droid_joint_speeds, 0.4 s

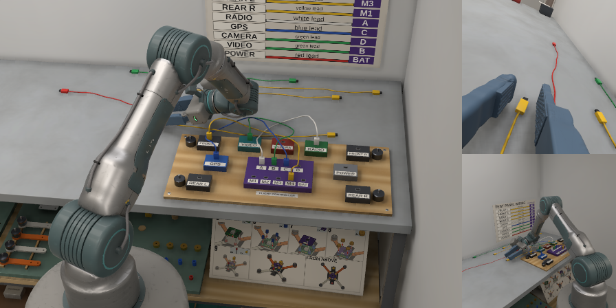R joints 44 51 91 69 80 31, 591 -228 815, 52 78 -36, 85 -52 11, 32. Torso joints 27. Base. Camera -950 -66 1964, 74 -17 -65, -24 -97 -3

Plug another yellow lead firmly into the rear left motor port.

[0.00, 0.00, 0.05, 0.01, -0.02, -0.04, 0.75, 0.000, 0.000, 0.000, 0.000]
